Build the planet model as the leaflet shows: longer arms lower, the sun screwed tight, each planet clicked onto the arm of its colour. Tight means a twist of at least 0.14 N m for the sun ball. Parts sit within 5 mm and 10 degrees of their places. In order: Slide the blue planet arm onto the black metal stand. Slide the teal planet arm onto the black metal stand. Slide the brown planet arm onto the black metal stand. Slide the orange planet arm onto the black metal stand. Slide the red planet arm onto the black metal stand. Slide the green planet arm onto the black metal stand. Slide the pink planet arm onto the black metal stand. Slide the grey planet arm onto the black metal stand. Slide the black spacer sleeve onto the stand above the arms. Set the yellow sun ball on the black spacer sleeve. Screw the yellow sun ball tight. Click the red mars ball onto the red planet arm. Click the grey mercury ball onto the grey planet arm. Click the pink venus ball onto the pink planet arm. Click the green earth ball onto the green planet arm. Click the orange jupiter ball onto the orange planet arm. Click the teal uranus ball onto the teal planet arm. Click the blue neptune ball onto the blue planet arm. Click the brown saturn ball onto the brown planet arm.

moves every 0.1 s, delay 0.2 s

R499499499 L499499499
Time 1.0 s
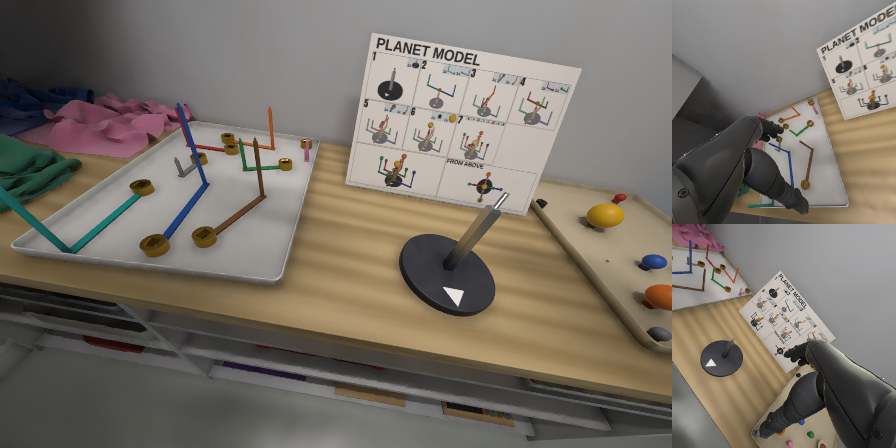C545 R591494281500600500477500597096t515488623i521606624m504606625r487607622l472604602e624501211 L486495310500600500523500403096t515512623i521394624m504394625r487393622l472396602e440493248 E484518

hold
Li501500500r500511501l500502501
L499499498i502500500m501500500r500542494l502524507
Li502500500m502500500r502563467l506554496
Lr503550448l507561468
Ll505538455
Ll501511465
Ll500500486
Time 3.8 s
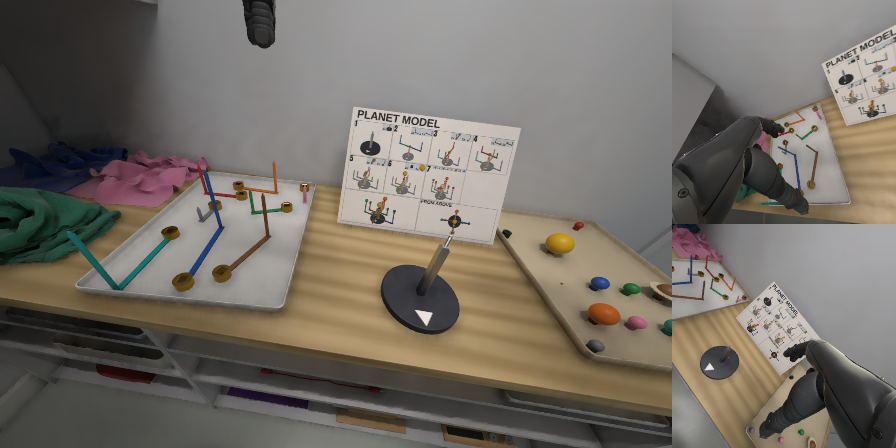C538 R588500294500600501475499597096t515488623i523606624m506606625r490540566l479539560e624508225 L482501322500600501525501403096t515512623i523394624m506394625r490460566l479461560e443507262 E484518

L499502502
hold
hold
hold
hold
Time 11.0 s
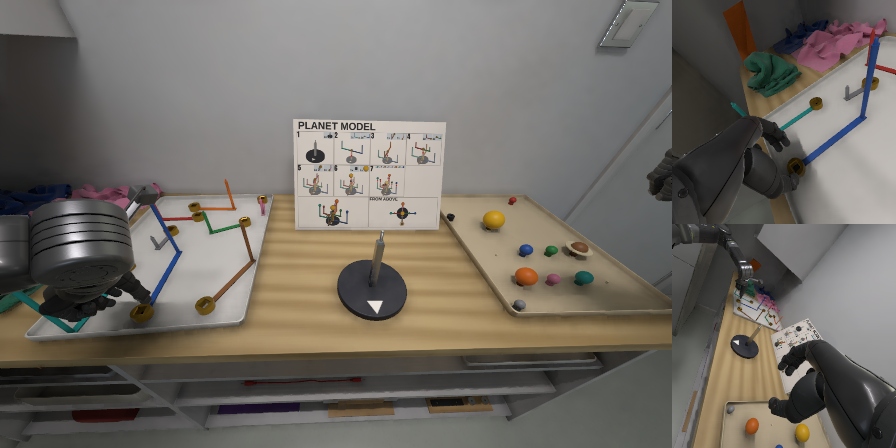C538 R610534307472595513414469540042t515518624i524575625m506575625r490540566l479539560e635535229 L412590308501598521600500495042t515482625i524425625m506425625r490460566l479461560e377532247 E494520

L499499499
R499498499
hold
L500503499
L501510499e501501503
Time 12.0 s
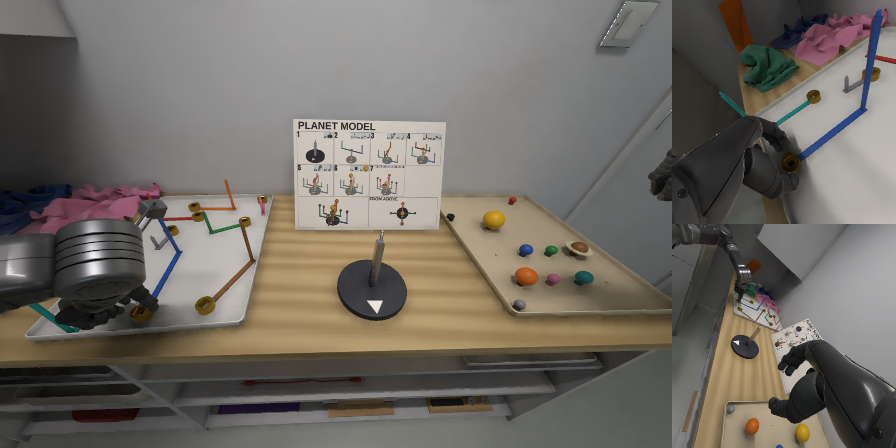C538 R610534307472595513414469540042t515518624i524575625m506575625r490540566l479539560e635535229 L412597308501598521600500495042t515482625i524425625m506425625r490460566l479461560e378533249 E494520

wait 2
L499501499m500499500
hold
Lt500496500i500502500m500501501
Lt500494500i500505500m500504501
Li500505500
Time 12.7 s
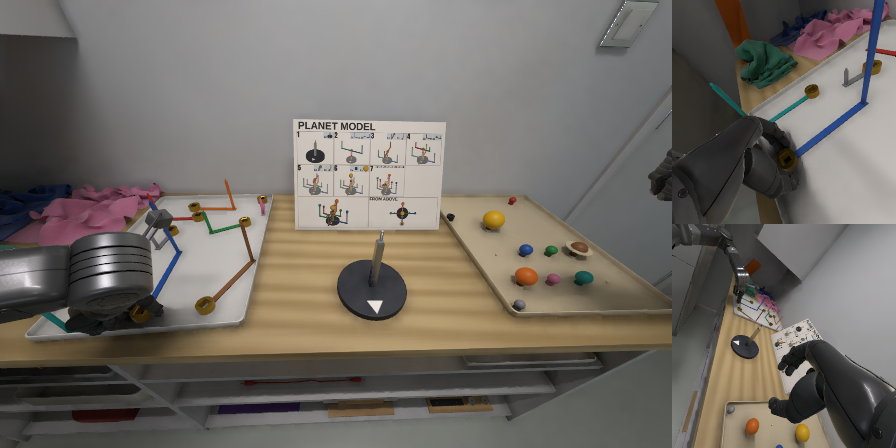C538 R610534307472595513414469540042t515518624i524575625m506575625r490540566l479539560e635535229 L412600308501598521600501495042t515482625i524425625m506425625r490460566l479461560e378535250 E494520

Lt500495500i500505500m500505500
Lt500495500i500505500m500505500
Lt500495500i500505500m500505500
Lt500500499i500505500m500505500
Lt500501500i500500499m500501501
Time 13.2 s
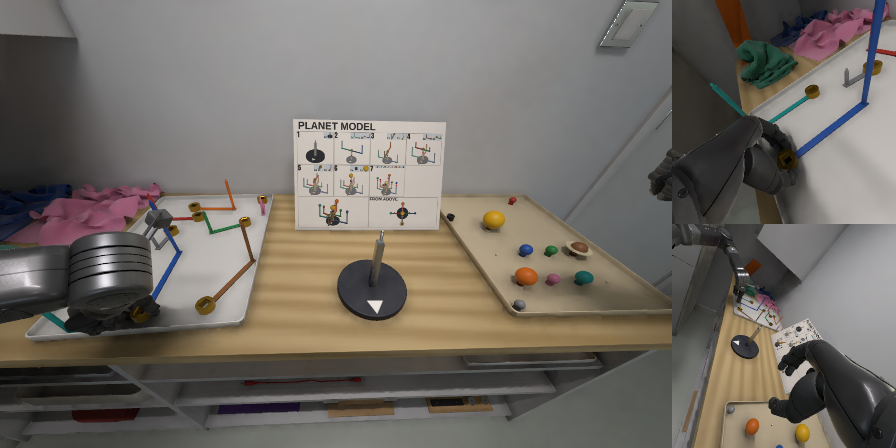C538 R610534307472595513414469540042t515518624i524575625m506575625r490540566l479539560e635535229 L412600308500598521600501495029t515475625i524431625m506429625r490460566l479461560e378535250 E494520

Lt501490497i499505498m500503499r500500499l500500499
Lt502478495i499508498m500506498r500500497l501500497
L500500499t503472491i498513497m499510496
L499494499m499511496r500500497l501499497
L499485499i498514496r500500497l501499497
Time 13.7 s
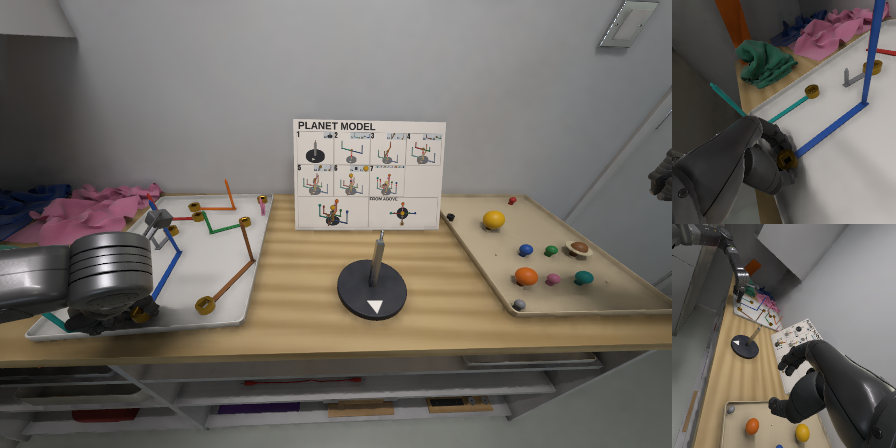C538 R610534307472595513414469540042t515518624i524575625m506575625r490540566l479539560e635535229 L412600308500598521600501495025t515473624i524433625m506432625r490460565l479461558e378535250 E494520

L499471499t502482494i499511497m500509497r500500497
L499458499t502483495m500508498r500500497l500500498
L499448499t502480494i498512497m500509497r500500497l500500498e503480491
L500442499t502478492i498513496m500510496l500500498e504476490
L500440499t503475492i498514496m500511496r500499498l500499498e506477492
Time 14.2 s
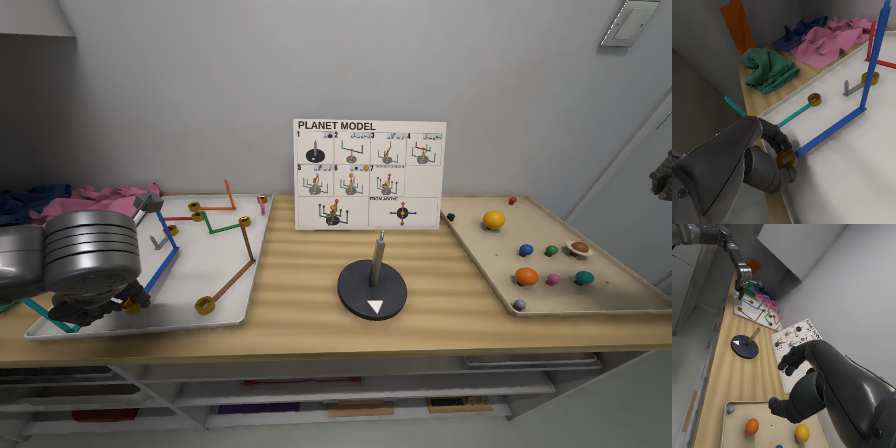C538 R610534306472595513414469540042t515518624i524575625m506575625r490540566l479539560e635535229 L412591308501598521600500495024t515472624i524433626m506432625r490460560l479460554e378532248 E494520

L501439500e506478493
L508444501500504500500r500499498e510477497
L519449502501509500500r499499499l500499499
L535462505501516500500
L548479507501521500500
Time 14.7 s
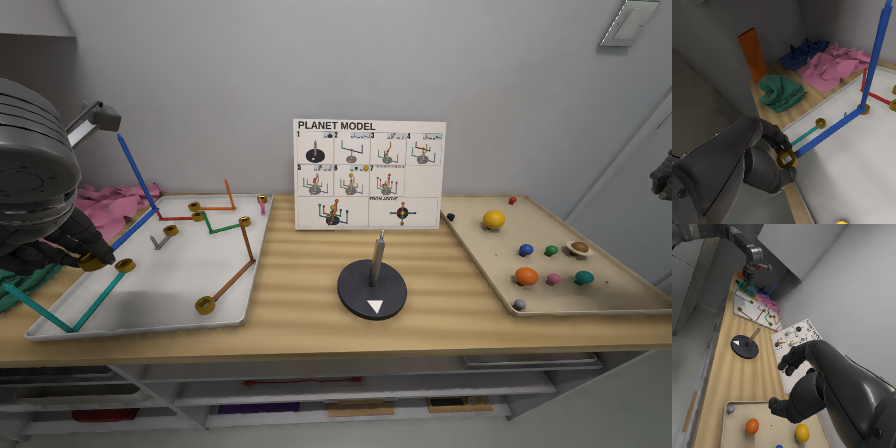C538 R610534306472595513414469540042t515518624i524575625m506575625r490540566l479539560e635535229 L414562308502598521600500493024t515471624i524433626m506432624r490459557l479459552e381520244 E494520

R499499499 L555492509501524500500r500498499e520487517
L556497509501525500500e521489517
L557498509501526499500e521491518
L557499509501526499500e521494519
L557498509501526499500e521495519
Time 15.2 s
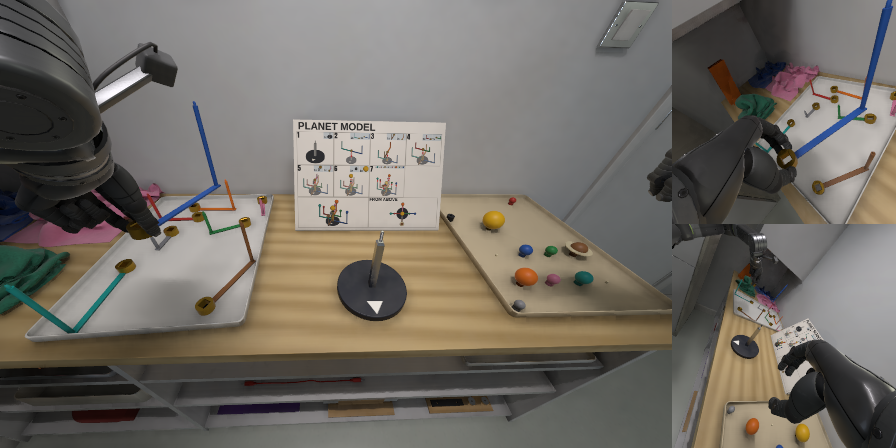C538 R610534307472595513414469540042t515518624i524575625m506575625r490540566l479539560e635535229 L437551312508598520591501459024t515471624i524433626m506432624r490457556l478458551e390512250 E494520

L556499509501526499500e522498520
L557498510501526499500e523499520
L556499510501526499500e524500520
L557498510501526498500e525501520
L557498510501526498500e526503521
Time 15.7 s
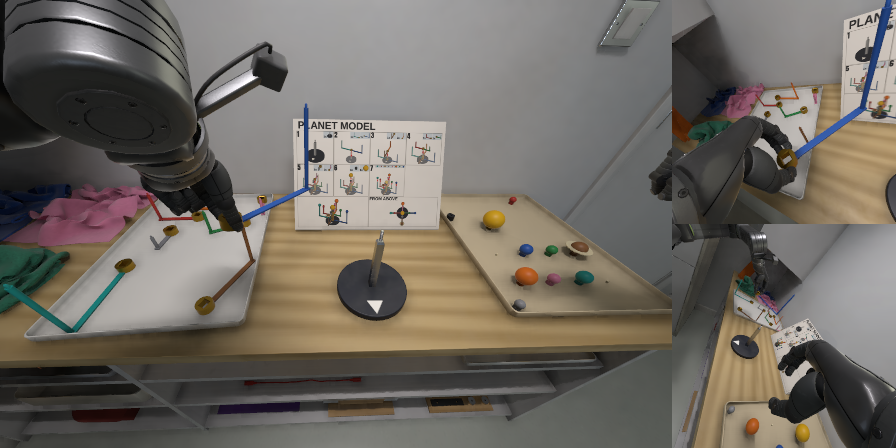C538 R609534306472595513414469540042t515518624i524575625m506575625r490540566l479539560e634535229 L466551316517598515565500424024t515471624i524433626m506432624r490457556l478458551e401510259 E494520

L557498510502526498500e526506521
L557499511501526498500e530508522
L558499511501526498500e531510522
L557498511501525498500e532510520
L552502509501523498500
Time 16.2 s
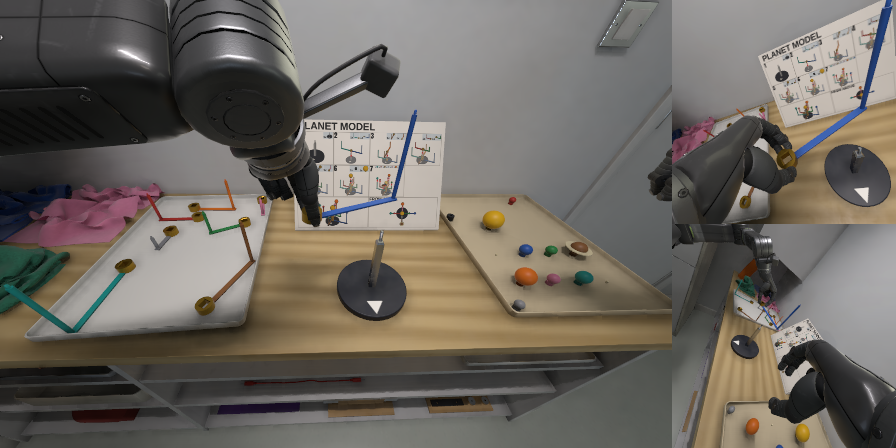C538 R609534306472595513414469540042t515518624i524575625m506575625r490540566l479539560e634535229 L496551321523597506525500403024t515471624i524433626m506432625r490457556l478458551e415511270 E494520

L546506508501521498500
L530511506501514499500
L515513503501507499500
L503510501
L499504500500501499500
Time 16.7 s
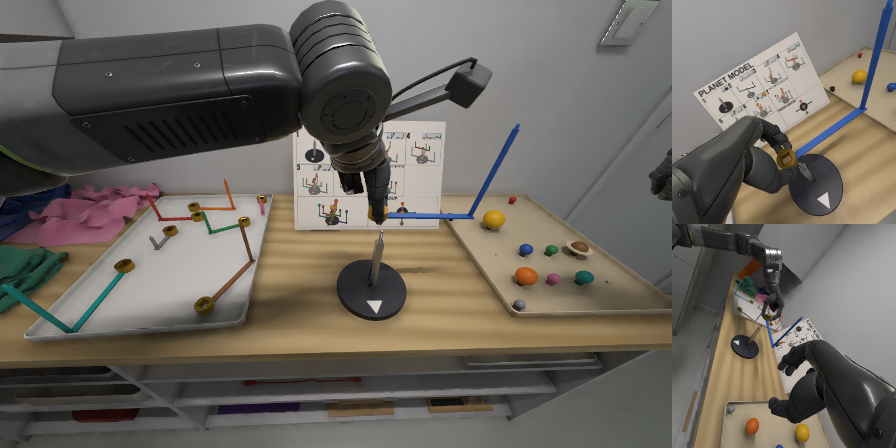C538 R609534306472595513414469540042t515518624i524575625m506575625r490540566l479539560e634535229 L520553325525597497487501401024t515471624i524433626m506432625r490457556l478458551e429517278 E494520

hold
L499498499500500499500
hold
hold
hold
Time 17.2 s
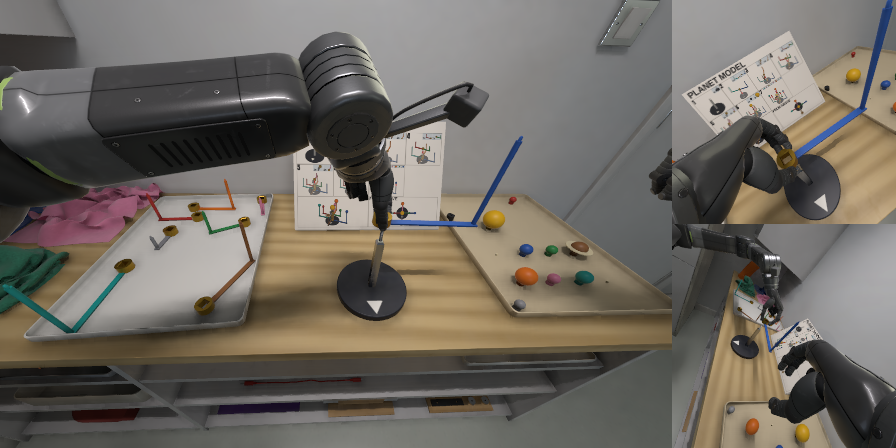C538 R609534306472595513414469540042t515518624i524575625m506575625r490540566l479539560e634535229 L522556326525597497485501401024t515471624i524433626m506432624r490457556l478458551e429519279 E494520

hold
L500503497500501498500
L501508495500502496500
L500515495e494507502
L499517497
L499515498
L500513499
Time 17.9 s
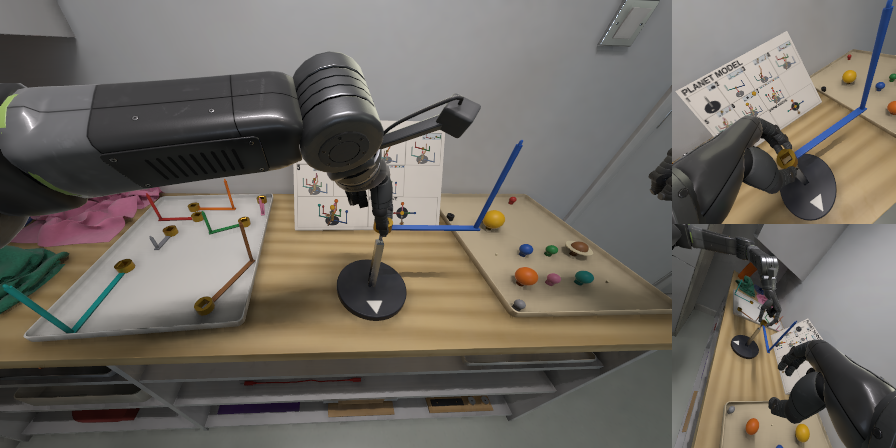C538 R609534306472595513414469540042t515518624i524575625m506575625r490540566l479539560e634535229 L522559325529596496484501401024t515471624i524433626m506432625r490457556l478458551e427521280 E494520

L499511499
L499511499i498515495
L499512499500500499500
L499516499500500498500
L498523499500500496500
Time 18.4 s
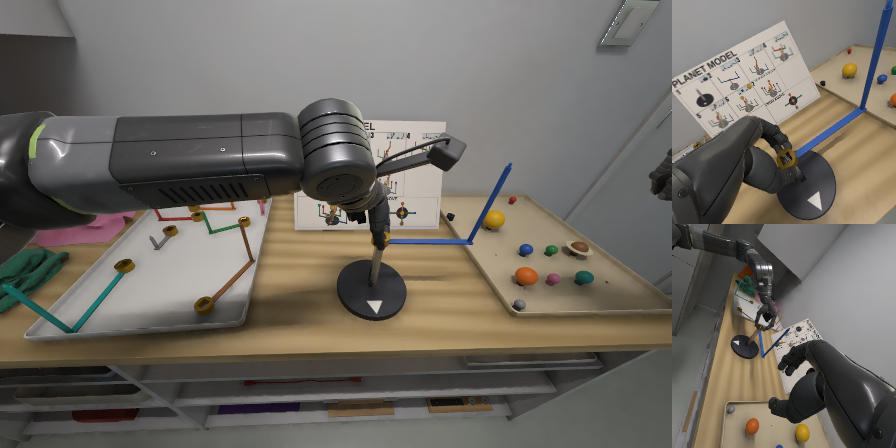C538 R609534306472595513414469540042t515518624i524575625m506575625r490540566l479539560e634535229 L522567324529596496483501401024t515471624i524433626m506432624r490457556l478458551e427524281 E494520

L498529499500500495500e493518505
L498532499499500496500e494519505
L498533499499500497500e497519505
L499532499500500498500e498519505
L499532499e500518505
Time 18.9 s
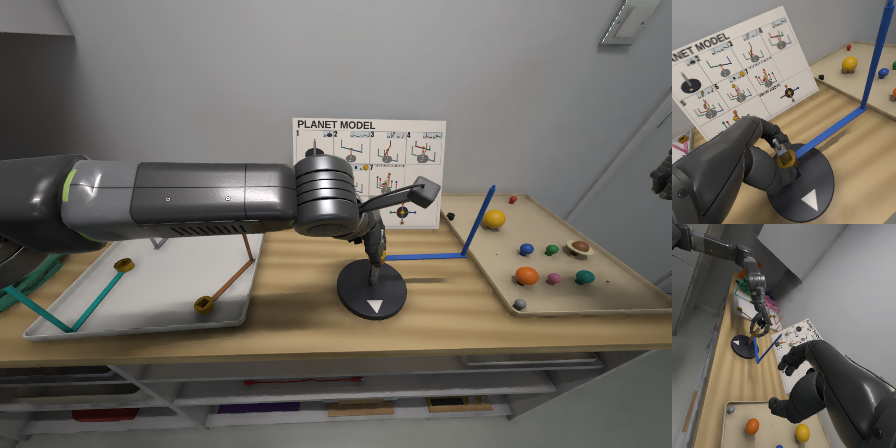C539 R609534306472595513414469540042t515518624i524575625m506575625r490540566l479539560e634535229 L522579324534594496483501401024t515472624i524434625m506432624r490457556l478458551e424531283 E494520

L499528499e502517505
L499522499e501512503
L499515499
L499509499
hold
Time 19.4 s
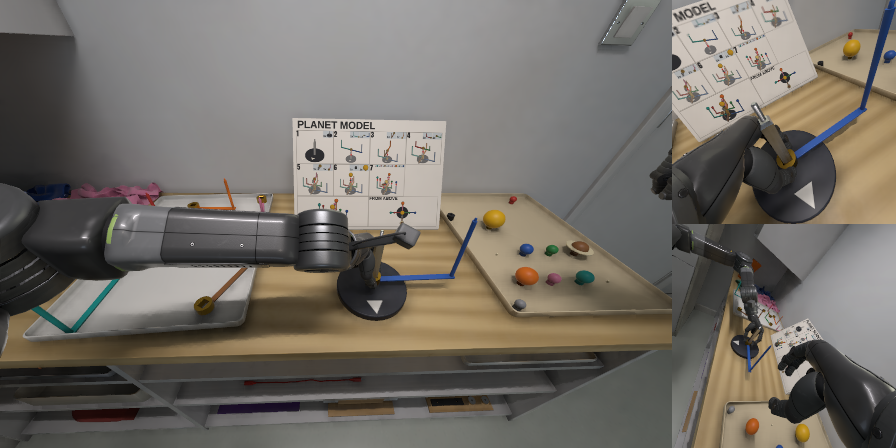C539 R609534306472595513414469540042t515518624i524575625m506575625r490540566l479539560e634535229 L522595324535593495483501401024t515472624i524434625m506432624r490457556l478458551e423539285 E494520

L499501499
hold
hold
L499499499
hold
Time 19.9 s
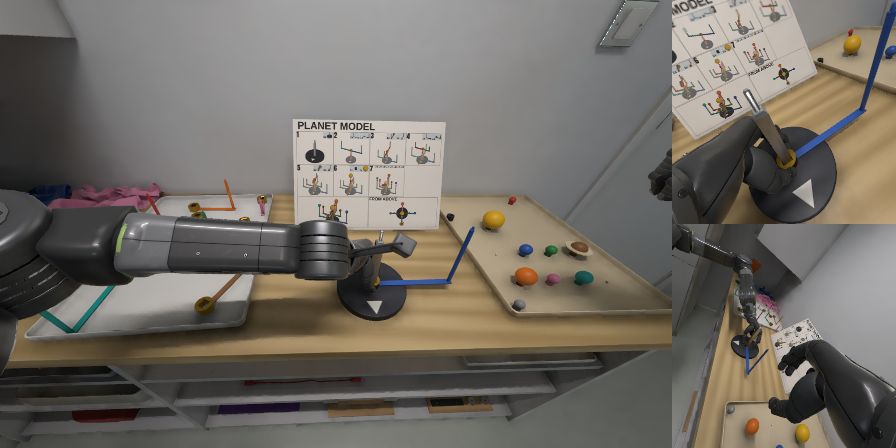C538 R609534306472595513414469540042t515518624i524575625m506575625r490540566l479539560e634535229 L522597325535593496483502401024t515472624i524434625m506432624r490457556l478458551e423541286 E494520

hold
hold
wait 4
Lt502482494i498510497m500507498
L499500499t501495499i499503500m500502500
L499501499t500501500i500499500m500499500
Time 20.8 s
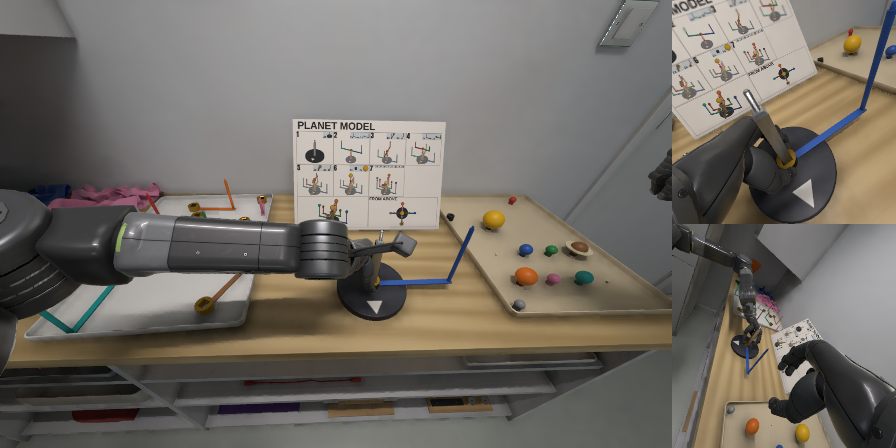C538 R609534306472595513414469540042t515518624i524575625m506575625r490540566l479539560e634535229 L522597325535593496483502401024t515472624i524434625m506432624r490457556l478458551e423541286 E494520

Lt500501500i500499500m500498500
Lt500501499i500498499m500498500
Lt500502500i500498500m500497501
Lt500507500i500494500m500492501r500501502l500501501
Lt500508500i500494500m500488502r500502503l500501504
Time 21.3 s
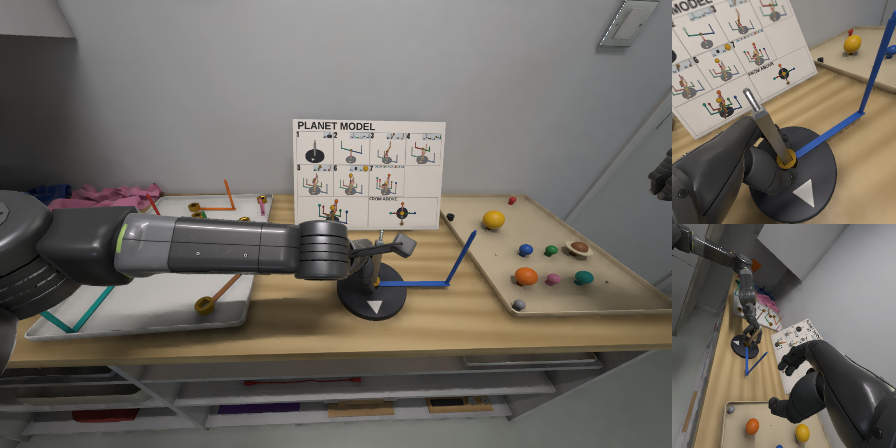C538 R609534306472595513414469540042t515518624i524575625m506575625r490540566l479539560e634535229 L522597325535593496483502401028t515474624i524432626m506431623r490457556l478458551e423541286 E494520

Lt500506500m500487502r500502507l501502506
Lt500502500m500489502r500500504
L499498500m499491502r500501503l500500502
L499491499m499492502r500500502l500500502
L499481499
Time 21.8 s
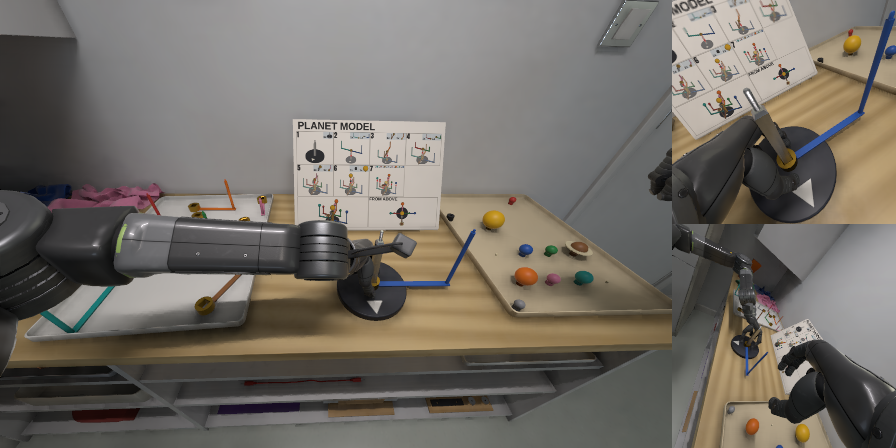C538 R609534306472595513414469540042t515518624i524575625m506575625r490540566l479539560e634535229 L522597325535593496483502401044t515482624i524425625m507422624r490459562l479461556e423541286 E494520

L500464499m500502500r500500502
L500452499m500508499r500500502l500500502e501475494
L499444499m501509499e503470492
L498441499r500501501e502471491
L494440499500498500500m500503500r500501501e501472490
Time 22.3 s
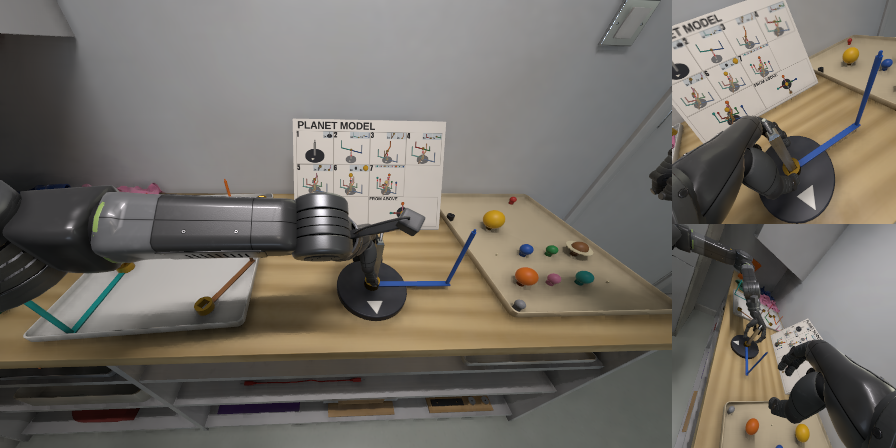C538 R609534306472595513414469540042t515518624i524575625m506575625r490540566l479539560e634535229 L522585324535593496484502401045t515482624i524425625m506418626r490459565l478461559e423535284 E494520

L485445499500495500500e497474488
L468459501500490501500
L453477502500485501500
L443495503500481502500
L441505503500480502500e469497483
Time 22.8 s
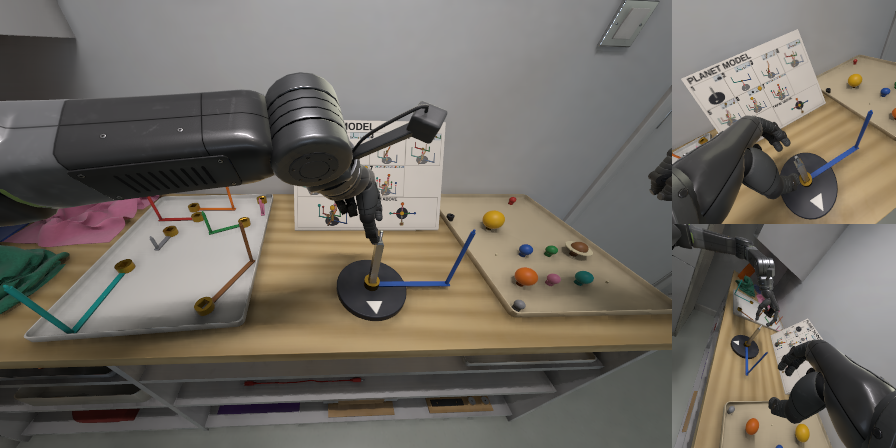C538 R609534306472595513414469540042t515518624i524575625m506575625r490540566l479539560e634535229 L516559325535594498491502400042t515482624i524425625m506425625r490460566l478461560e420522278 E494520

L441509503499480502500e470499483
L442510503499480502500e472500483
L442509503499480502500e474501483
L442510502499480502500
L441510503499480503500
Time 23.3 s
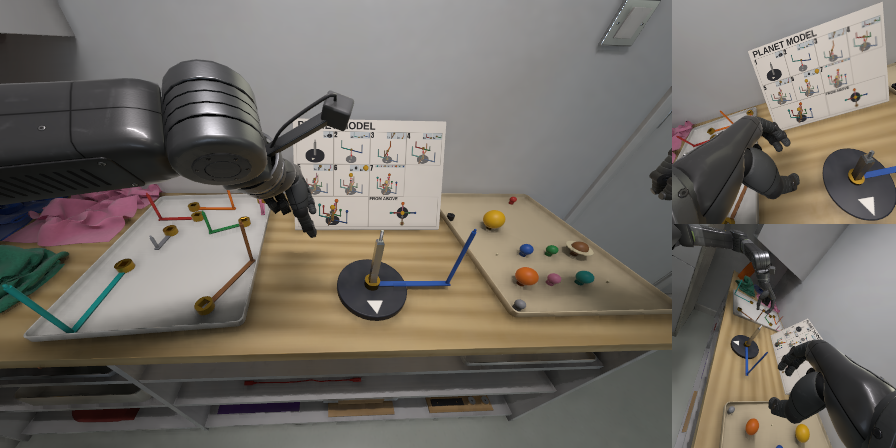C538 R609534306472595513414469540042t515518624i524575625m506575625r490540566l479539560e634535229 L488560328531595509524501403042t515482624i524425625m506425625r490460566l478461560e404520269 E494520

L441510503499480503500
L442509503499480502500e479506484
L443510503499481501500e481504483
L443509503499481502500e484506486
L441509503498480502500e484509487
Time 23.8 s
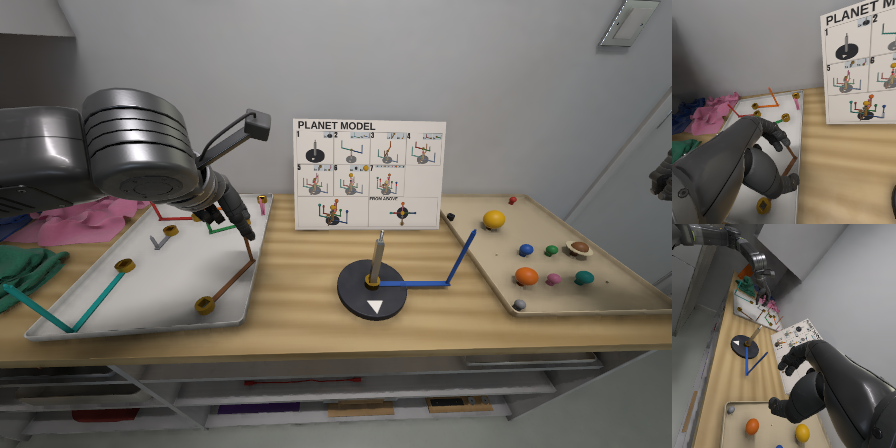C538 R609534306472595513414469540042t515518624i524575625m506575625r490540566l479539560e635535229 L458566330524596517556501417042t515482624i524425625m506425625r490460566l478461560e392523261 E494520

L442510503498480502500e486510489
L441510504498480501500e487508488
L442510504498480501500
L442509504499480501500
L442509503499480501500
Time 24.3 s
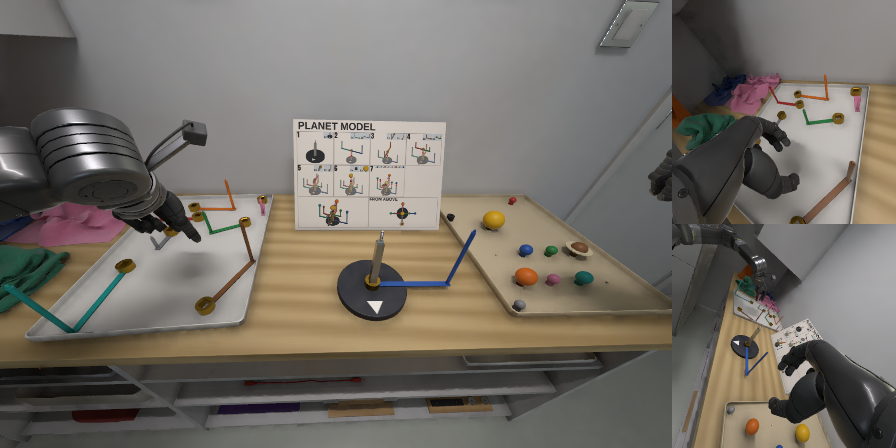C538 R610534306472595513414469540042t515518624i524575625m506575625r490540566l479539560e635535229 L429571333515597521580500440042t515482624i524425625m506425625r490460566l478461560e383527254 E494520

L443510503498480501500e494507495
L442512503498480501500e496507498
L445514504498481501500e497508500
L452520503499483501500e497509500
L462525502499487501500
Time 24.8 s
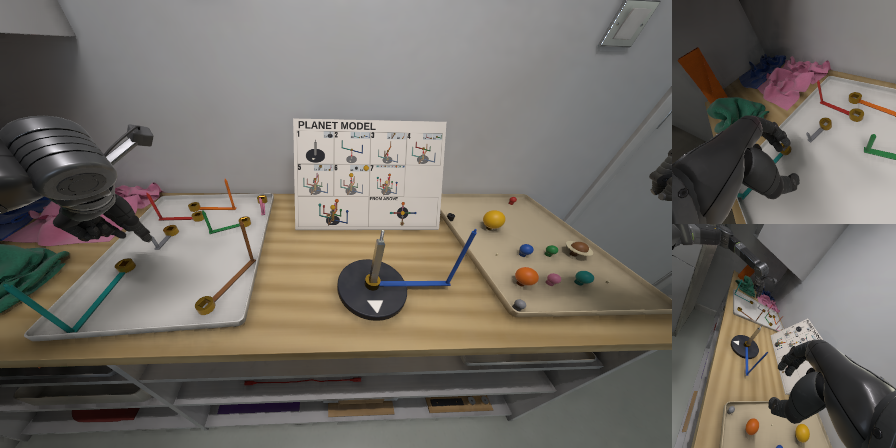C538 R610534306472595513414469540042t515518624i524575625m506575625r490540566l479539560e635535229 L400576335507597522596500471042t515482624i524425625m506425625r490460566l478461560e379532250 E494520

L477524501500492501500
L489518500500496500500
L497509499
L499503499
hold
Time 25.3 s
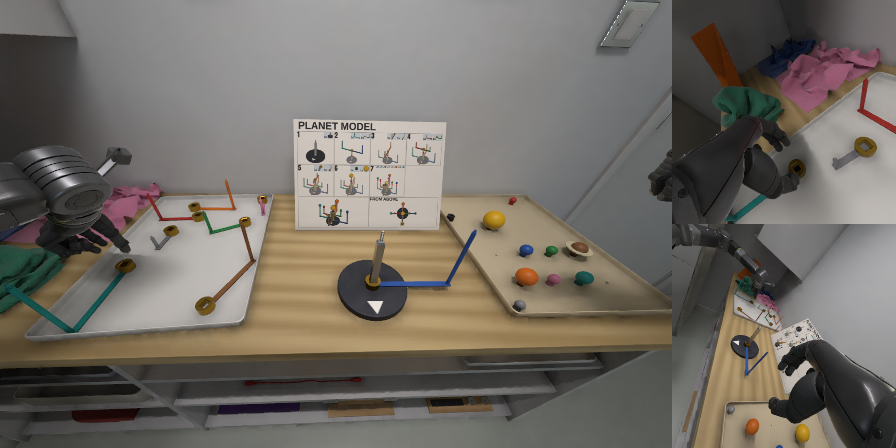C538 R610534306472595513414469540042t515518624i524575625m506575625r490540566l479539560e635536229 L384588337502598521600500491042t515482624i524425625m506425625r490460566l478461560e378537251 E494520

hold
hold
L501507499
L502516498
L502524498
L501524499
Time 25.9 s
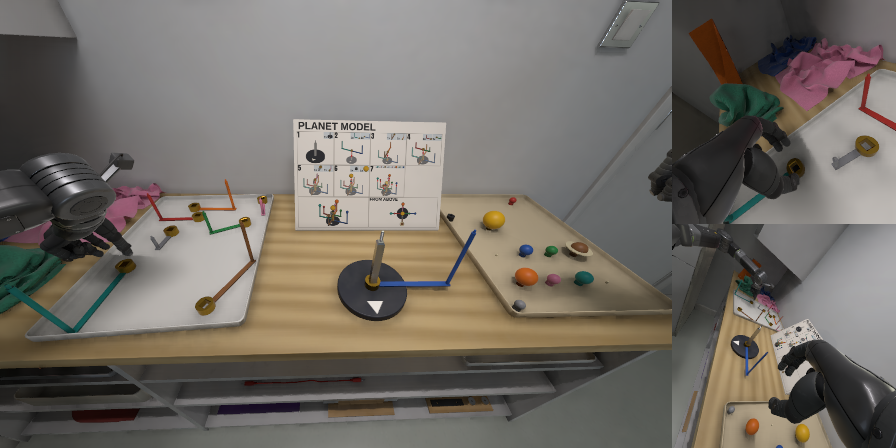C538 R610534306472595513414469540042t515518624i524575625m506575625r490540566l479539560e635536229 L384590337502598521600500491042t515482624i524425625m506425625r490460566l478461560e378537251 E494520

L500519499
L500512499e501501502
L500505499
L500501499
hold
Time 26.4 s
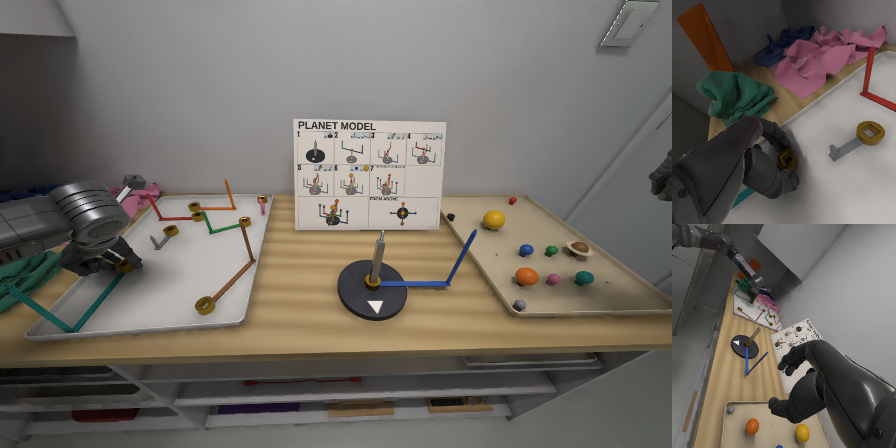C538 R610534306472595513414469540042t515518624i524575625m506575625r490540566l479539560e635535229 L385600336502598521600500491042t515482624i524425625m506425625r490460566l478461560e378541252 E494520

hold
Lt500495500i500505500m500505500
hold
Lt500495500i500505500m500505500
Lt500496500i500505500m500505500
Lt500496500i500505500m500505500
Lt500495500i500505500m500505500
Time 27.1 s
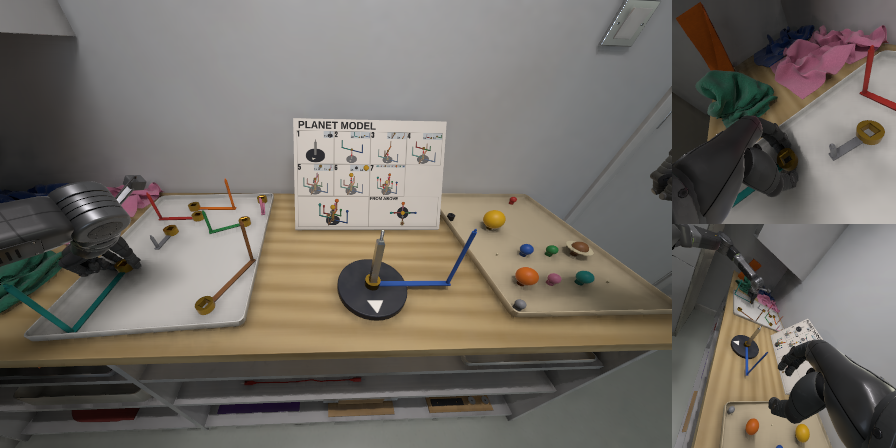C538 R610534306472595513414469540042t515518624i524575625m506575625r490540566l479539560e635535229 L385600336502598521600500491033t515477625i524430625m506429625r490460566l478461560e378540252 E494520

Lt500500499i499505500m501500500
Lt501491498i499504499m500503499r500500499l501500499
Lt502481495i498508498m500508497r500500497l501500497
Lt503473491i498511496m499512495
L499495499r500500497l501500497
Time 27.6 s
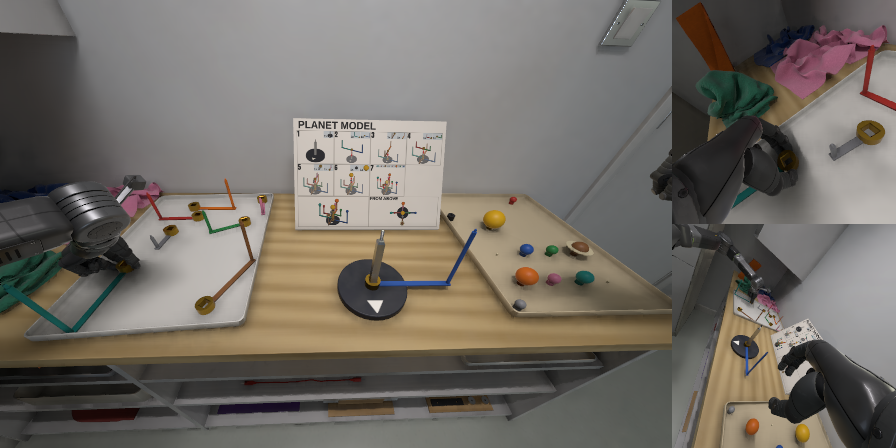C538 R610534306472595513414469540042t515518624i524575625m506575625r490540566l479539560e635535229 L385600336502598521600500491027t515476624i524435626m507433625r490460566l478461560e378540252 E494520

L499489499t502475492i498513496m499512496r500500497l501500498
L499477499l500500498
L500464499r500500497l500500498
L503452499500502500500
L509448498500504500500r500499497l500499498e505480498
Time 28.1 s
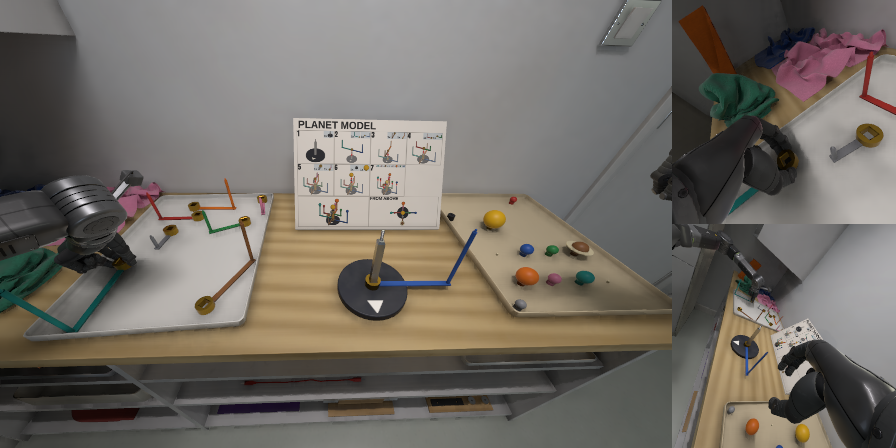C539 R610534306472595513414469540042t515518624i524575625m506575625r490540566l479539560e635535229 L385596336502598521600500491024t515473624i523434625m506434625r490460561l479460555e378539251 E494520

L520450498500507500500e506480499
L534459497500511500500e508480501
L546472495499516500500m500513495r500499498l500499498
L553481495499518500500
L556487494499520500500
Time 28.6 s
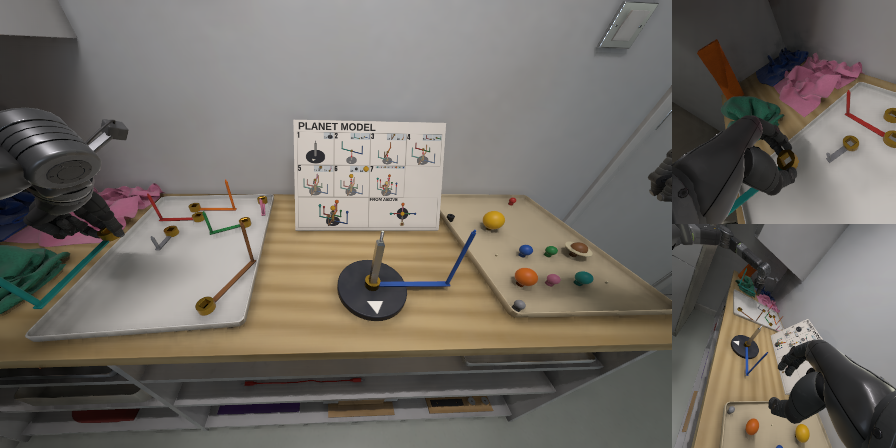C538 R610534306472595513414469540042t515518624i524575625m506575625r490540566l479539560e635536229 L392574336504598521598500482024t515473624i523434625m506434625r490459558l479459553e380531250 E494520

L556490495500520500500r499498499e511490509
L556490495500520500500e512490510
L556490495499519500500e515488512
L557490494499520500500
L556490494499520500500
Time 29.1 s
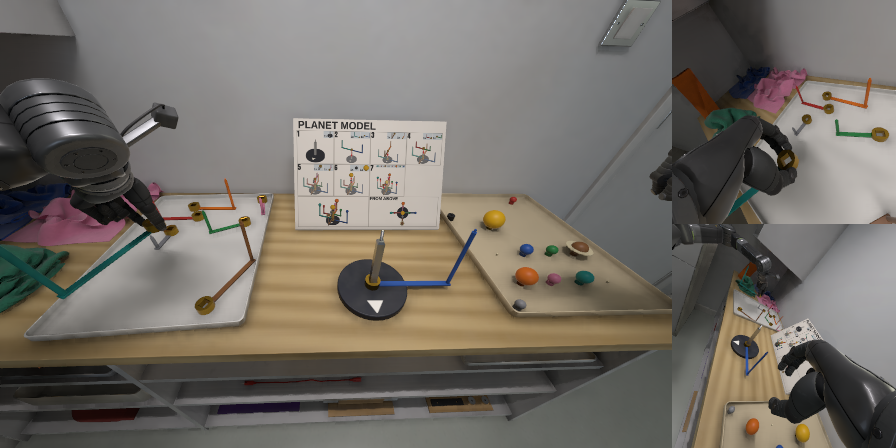C539 R610534306472595513414469540042t515518624i524575625m506575625r490540566l479539560e635535229 L420566333509598518587501451024t515473624i523434625m506434625r490457556l478458551e384525253 E494520

L555490494499520499500
L556490495500519499500e521490515
L556490495500519500500e524489516
L556489495500519500500e525490516
L555489494499520500500e525492516
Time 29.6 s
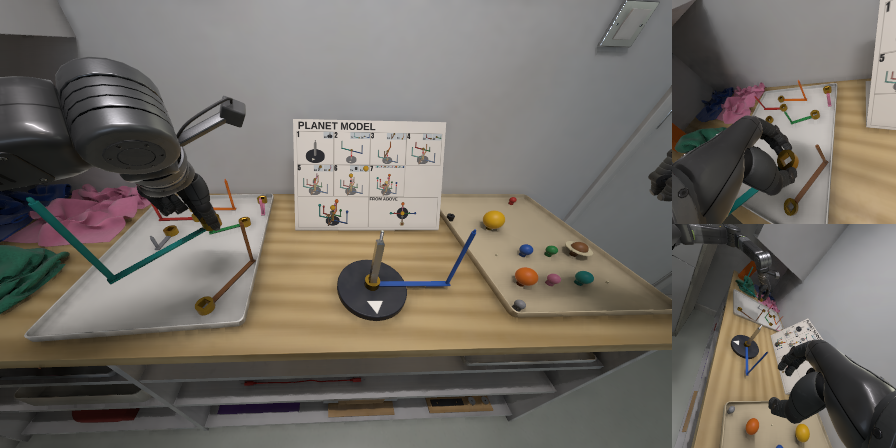C538 R610534306472595513414469540042t515518624i524575625m506575625r490540566l479539560e635535229 L449562330514598512565500424024t515473624i523434625m506434625r490457556l478458551e393521260 E494520

L555490495500520500500e527493516
L556490495500520500500e529493516
L556490495500520500500e531496517
L556489494500520500500e532495515
L556490494500519500500e534497515
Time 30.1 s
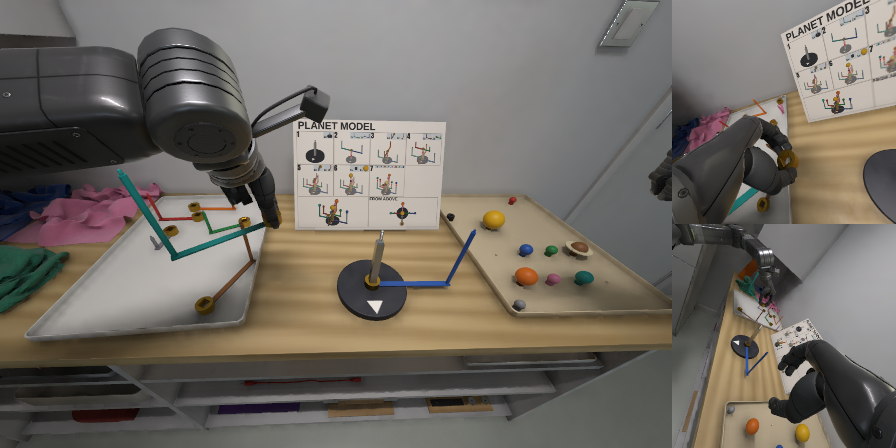C538 R609534306472595513414469540042t515518624i524575625m506575625r490540566l479539560e634535229 L478558328516598506536500407024t515473624i523434625m506434625r490457556l478458551e406516268 E494520

L556489495500519500500e536497514
L556489495500519500500e537500514
L554492495500519500500e538500512
L549497495500517500500
L537503496500513499500
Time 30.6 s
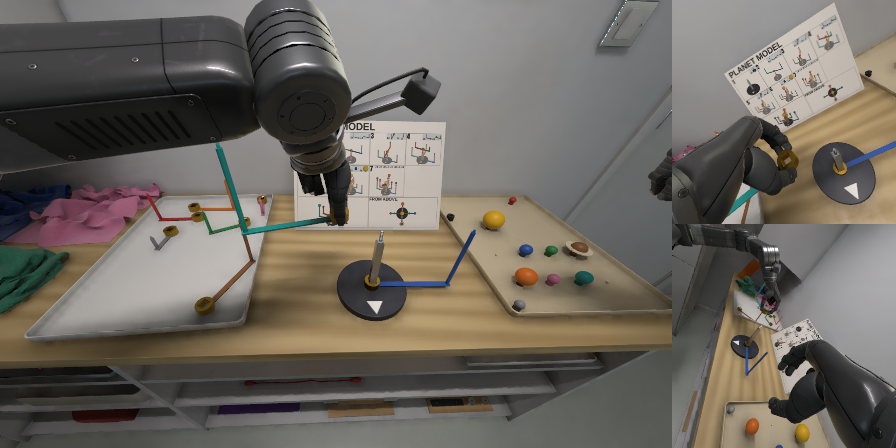C538 R609534306472595513414469540042t515518624i524575625m506575625r490540566l479539560e634535229 L506553325517599500503499400024t515473624i523434625m506434625r490457556l478458551e423515275 E494520

L521509497500508499500t501476492i499513496
L507510498
hold
L499500499
L499499499501500500500
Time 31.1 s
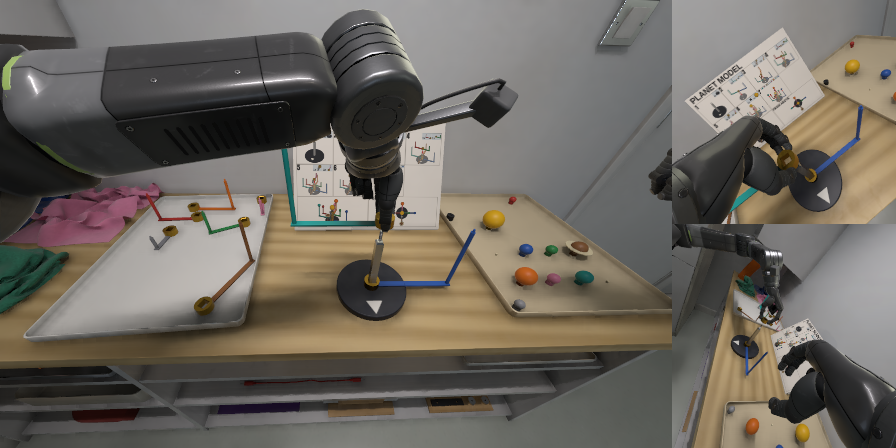C538 R609534306472595513414469540042t515518624i524575625m506575625r490540566l479539560e634535229 L522556324516599496483499401024t515473624i524435625m506434625r490457556l478458551e434517279 E494520

hold
hold
hold
hold
hold
L498497499
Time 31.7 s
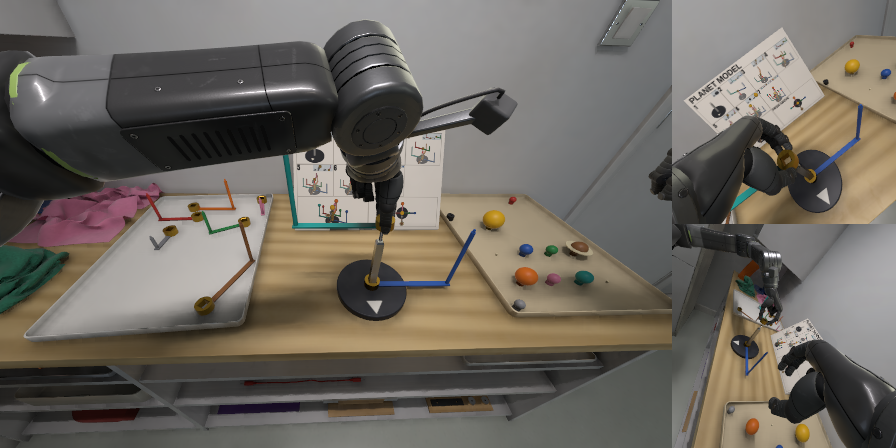C538 R609534306472595513414469540042t515518624i524575625m506575625r490540566l479539560e634535229 L523556324516599497483500401024t514473624i524435625m506434625r490457556l478458551e434517279 E494520

hold
hold
hold
L500504500501499502500
L500509501502497504500
L500514501
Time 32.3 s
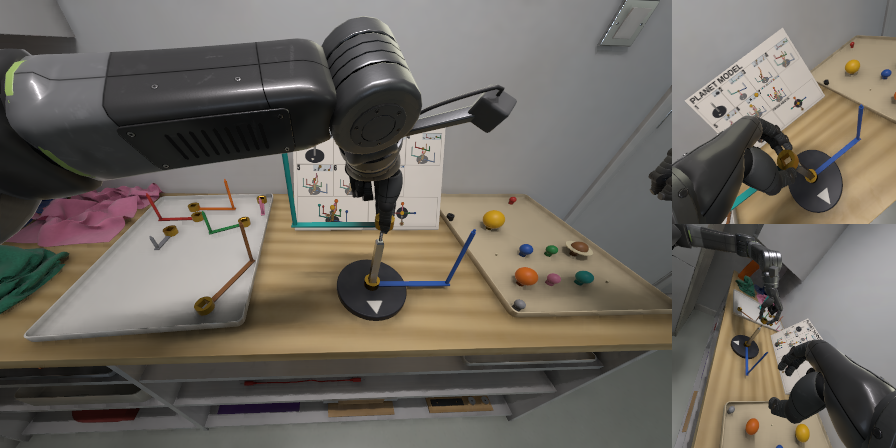C538 R609534306472595513414469540042t515518624i524575625m506575625r490540566l479539560e634535229 L522556324516599497483500401024t514473624i524435625m506434625r490457556l478458551e433517279 E494520

L499516500501499502500
L499517499
L499514499
L499511499e501502501
L499510499500500499500
